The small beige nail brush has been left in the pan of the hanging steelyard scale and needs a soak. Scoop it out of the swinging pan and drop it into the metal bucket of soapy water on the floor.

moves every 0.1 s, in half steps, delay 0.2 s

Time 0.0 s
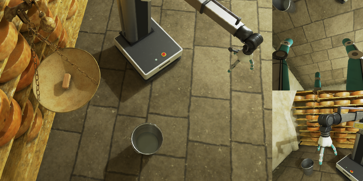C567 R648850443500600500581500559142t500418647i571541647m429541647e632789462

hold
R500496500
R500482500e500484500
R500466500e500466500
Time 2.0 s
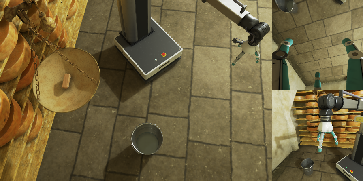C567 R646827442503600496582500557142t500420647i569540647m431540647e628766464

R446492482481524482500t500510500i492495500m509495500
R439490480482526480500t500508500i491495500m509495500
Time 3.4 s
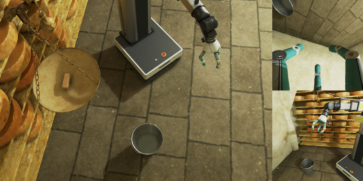C567 R595818428523585453593467486069t500451646i534520646m466520646e570766480

R422496490503536485500t500502500i504502500m496502500
R422496493503534485500
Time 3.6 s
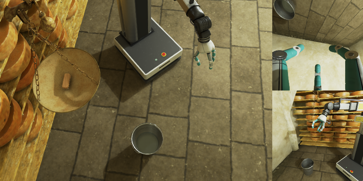C567 R586818427522584451589462474078t500451646i540523647m460523647e563766480

R422496493503534485500
R422498493503536485500
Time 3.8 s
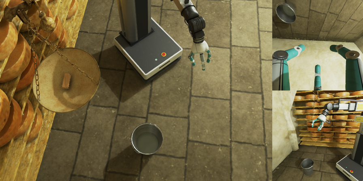C567 R578817426520584449582457462079t500452646i541524647m459524647e557766481

R424498491503536485500
R425498492502536487500
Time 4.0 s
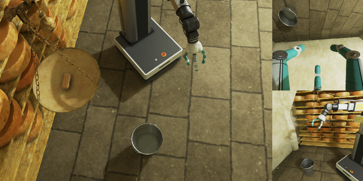C567 R569817425518583448574453451080t500452646i541524647m459524647e550766481

R424498494502536487500
R425500496503536485500
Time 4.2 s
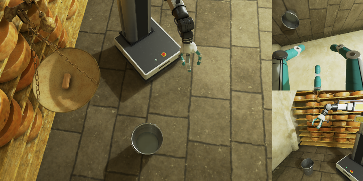C567 R561817424516583446564450442080t500452646i541524647m458524647e545766481

R426500495501536484500
R426498495501534484500
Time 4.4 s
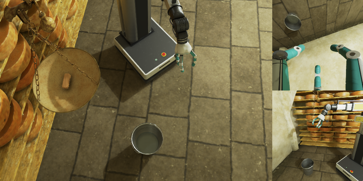C567 R553816424513583445553447433080t500452646i541524647m458524647e539766482

R425498496501534484500
R426498498503536485500
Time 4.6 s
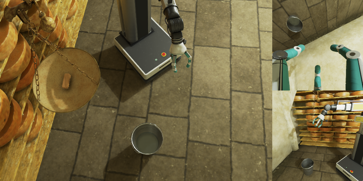C567 R545816423511582444540445427080t500452646i541524647m458524647e534766482

R427500496500536486500
R427498496500536486500
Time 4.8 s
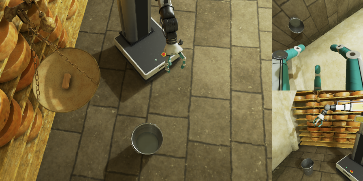C567 R536816423508582443527443422080t500452646i541524647m458524647e528766482

R425496496499536484500
R425496496499534484500
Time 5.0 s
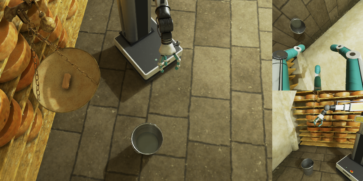C567 R529816422505582443513442419080t500452646i541524647m458524647e523766482

R426498498499534484500
R426496498497536483500
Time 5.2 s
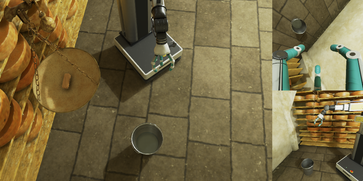C567 R520816422503581442499442419080t500452646i541524647m458524647e518766483

R425494496496536485500
R423494498496534485500
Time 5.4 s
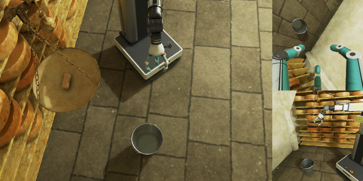C567 R512815421500581441485441420080t500452646i541524647m458524647e512766483

R423494498493534485500
R423492498491536484500
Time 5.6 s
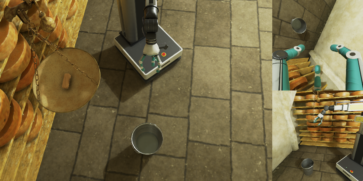C567 R504815421497580440472441424080t500452646i541524647m458524647e507766483

R423490498491536484500
R421490499490534486500
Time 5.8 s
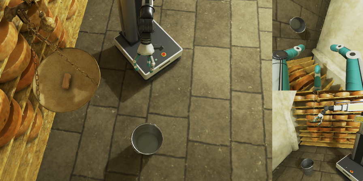C567 R496814421494578438458441430080t500452646i541524647m458524647e502766484

R421488499487534486500
R421486499487534486500
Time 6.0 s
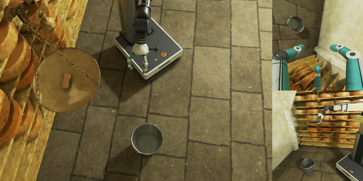C567 R487813421490576436447442439080t500452646i541524647m458524647e497766485

R419484498486532485500
R416484498485532487500
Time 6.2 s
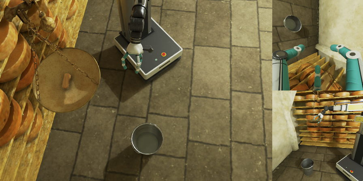C567 R478811420486574434436442449080t500452646i541524647m458524647e492766485

R415482500482532487500
R415480500482532487500
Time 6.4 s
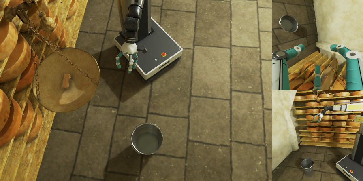C567 R469809420482571432428444460080t500452646i541524647m458524647e486766486

R412480497482532487500
R407480497483532486500
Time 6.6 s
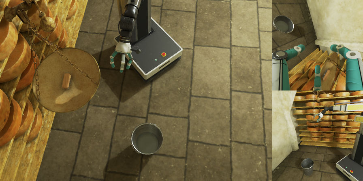C567 R460807420477567429421445473080t500452646i541524647m458524647e481766487

R403482499484532484500
R399484498484532484500
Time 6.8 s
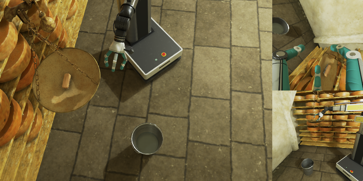C567 R450805419473564428416448486080t500452646i541524647m458524647e475766487

R395492498487532484500
R391500495488532482500
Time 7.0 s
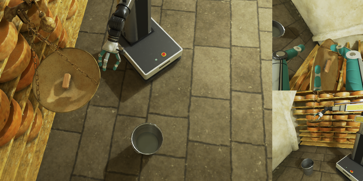C567 R439803419468562428412453499080t500452646i541524647m458524647e468765487

R392508494495530482500
R397514494501528484500
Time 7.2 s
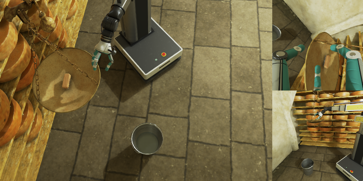C567 R427803419464561430409460511080t500452646i541524647m458524647e460766485

R406518496508522488500
R416522495513516492500
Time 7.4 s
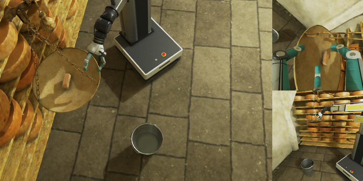C567 R416805418461564434408465521080t500452646i541524647m458524647e452766481

R429522497515510496500
R442518496514508497500
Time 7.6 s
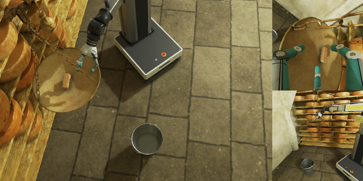C567 R407807418459568439409467525080t500452646i541524647m458524647e444766477

R455514498511506498500
R467510499508504498500
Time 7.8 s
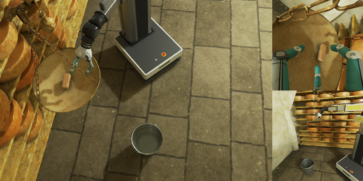C567 R400810418458571444409467526080t500452646i541524647m458524647e439766474

R481506499
R493502500502502501500
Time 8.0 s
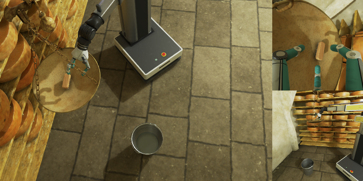C567 R396811418458573447409467526080t500452646i541524647m458524647e435766472

hold
hold
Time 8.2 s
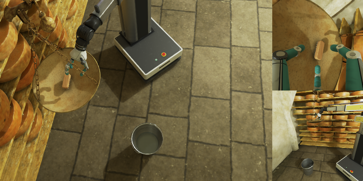C567 R395811418458574447409467526080t500452646i541524647m458524647e434766471

R500502500500500500500
R500512500e500510500
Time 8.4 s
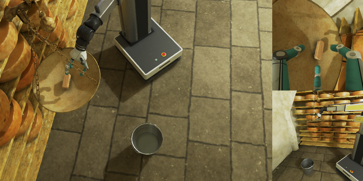C567 R395811418457574448410466527080t500452646i541524647m458524647e435766471

R500526500e500526500
R500538500e500538500
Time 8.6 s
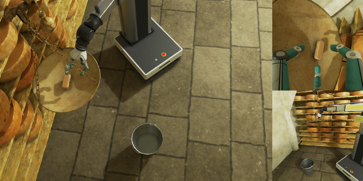C567 R395812418457574448410466527080t500452646i541524647m458524647e434767471

R500542500e500542500
R500532500e500532500
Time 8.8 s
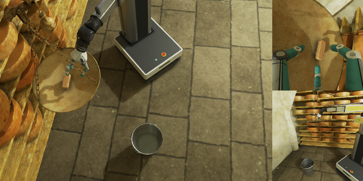C567 R395816418457574448410466527080t500452646i541524647m458524647e434770471

R500516500e500516500
R500502500
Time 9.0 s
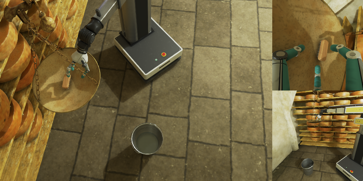C567 R395820418457574448410466527080t500452646i541524647m458524647e434774471

hold
hold
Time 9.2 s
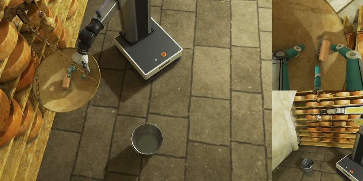C567 R395820418457574448410466527080t500452646i541524647m458524647e434775471

hold
R483502500504502501500
R463506501509506501500
R446510497512508501500
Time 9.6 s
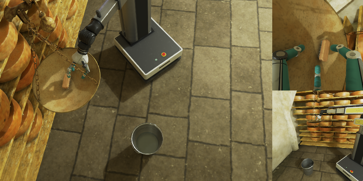C567 R395820418457574448410466527080t500452646i541524647m458524647e434775471

R440512492514510500500
R443516485517508497500
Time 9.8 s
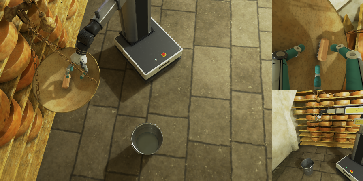C567 R390821418455575452411465528080t500452646i541524647m458524647e429775468

R451520476516506491500
R465520473514504487500
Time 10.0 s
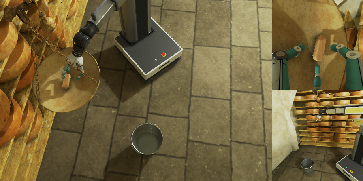C567 R383823417454578458412463529080t500452646i541524647m458524647e424775463

R480518476511502488500
R491512482507502490500
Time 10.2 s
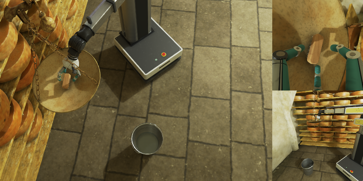C567 R378825414456582463411465529080t500452646i541524647m458524647e418775457

R496510485506502492500t500502500i499499500m501499500
R498508492503500495500t500505500i496497500m504497500
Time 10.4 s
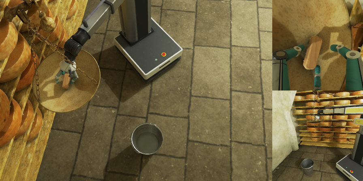C567 R377827412460585466409468528080t500452646i541524647m458524647e415775453

R499504497504498498500
R502502501504498498500t500505500i496498500m504498500
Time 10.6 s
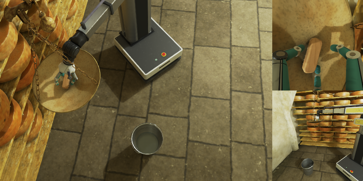C567 R377828410462587468409470528079t500453646i541524647m459524647e414775451

R502502501t500505500i496498500m504498500
R502504501502500497500i496498500m504498500
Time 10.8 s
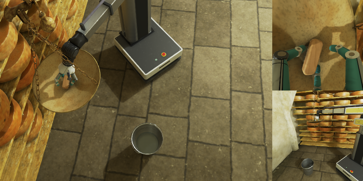C567 R377828410462587469408470527072t500456646i538522647m462522647e414775450

R502504501502500497500t500504500i496498500m504498500
R502504501502498497500t500504500i496498500m504498500
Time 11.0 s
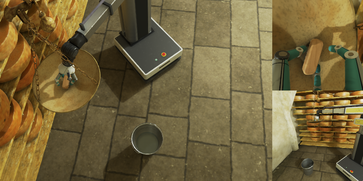C567 R377829411463588469408471526067t500459646i536521647m464521647e413775450

R502504501504498498500t500501500i498499500m502499500
Rt500506499i491495498m509495498
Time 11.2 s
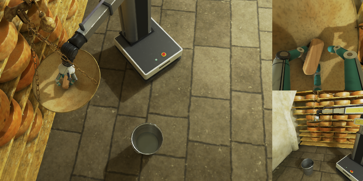C567 R377829411465589470408472526062t500462646i534520647m466520647e413775450

R500502500t500502500i498499500m502499500
Rt500505499i493496498m507496498
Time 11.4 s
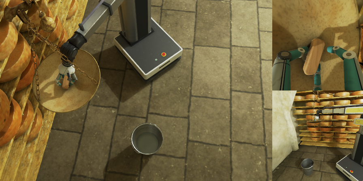C567 R377830411465589471407472525059t500463646i532519647m467519647e413775449

Rt500511498i487492496m514492496
Rt500517495i480488492m520488492
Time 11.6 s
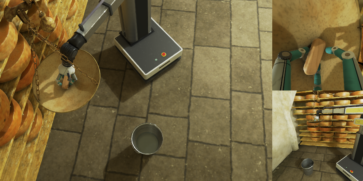C567 R377830411465589471407472525052t500466646i529517646m471517646e413775449

Ri484489493m515491494
Rt500518494i485486493m510492495
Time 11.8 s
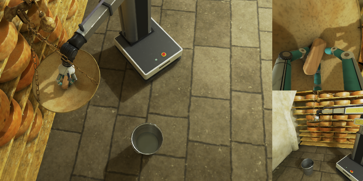C567 R377830411465589471407472525042t500468646i524516645m478514644e413775449

Ri489485494m505493497
R500498500497500501500i491484495m505492498
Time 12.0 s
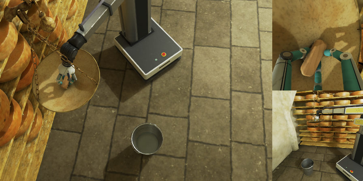C567 R377830411465589471407472525037t500468646i520517644m483513643e413775449

R500496500t500517494i491483494
R500496500497500501500
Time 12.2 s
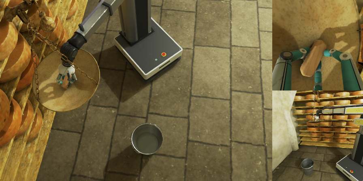C567 R377830411465589471407472525037t500468646i520517644m483513643e413775450

R500496500496500502500i492482493m504491496
R500496500
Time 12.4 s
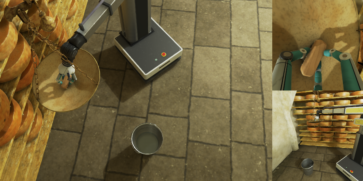C567 R377829411465589470407472525037t500468646i520516645m483513644e413775450

R502496501498500503500i492481493m503491497
hold
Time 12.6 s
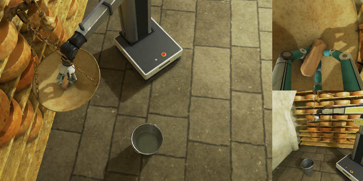C567 R377829411464588469408472526037t500468646i520515645m483512643e413775451

Ri492481493m501492498
hold
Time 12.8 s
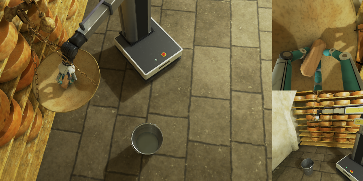C567 R377828411464588468408471526037t500467646i521515645m483512643e414775451

hold
R502494501495500504500t500519494i493481494m500492499
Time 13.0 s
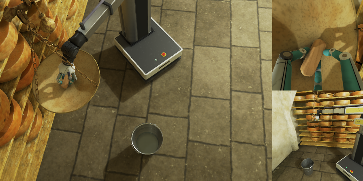C567 R377828411463587468408471526037t500467646i521515645m483512643e414775451

R505486503488498506500
R512478508482498512500
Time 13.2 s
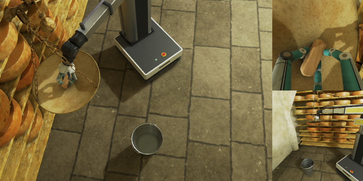C567 R377828411463587468408471526037t500467646i521514645m483512643e414775452

R515470510478498514500t500520493m499491498
R523460516471496517500
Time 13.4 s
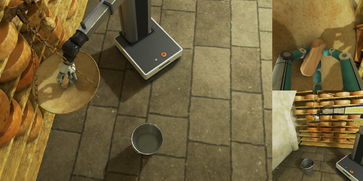C567 R378826411461584463409469527037t500466647i521514645m483511644e417775456

R531454522469496517500
R553450532467494516500
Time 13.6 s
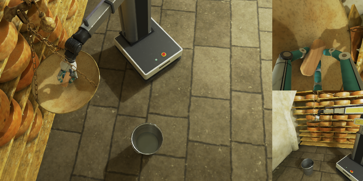C567 R379823412457579456410467529037t500466647i521514645m483511644e421775462

R571452537469492513500
R586456540473492511500i494482494m498491499
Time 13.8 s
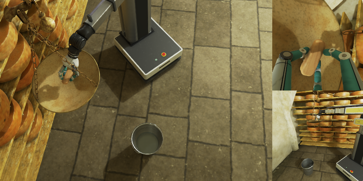C567 R383818414453570446412465531037t500466647i521514645m482511644e428775471

R594462536477490508500
R598464527480488508500
